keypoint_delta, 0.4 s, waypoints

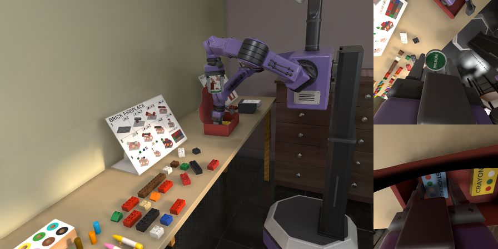R 127 605 1465, -12 99 6, 43 0 90, 63. L 113 312 1271, 0 100 0, 100 0 2, 53. Base. Camera 624, -4 36 93, 99 10 0

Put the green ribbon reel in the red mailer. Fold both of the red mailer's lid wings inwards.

R505418511501500499500500499 L504516520497500499506501505 B500500500
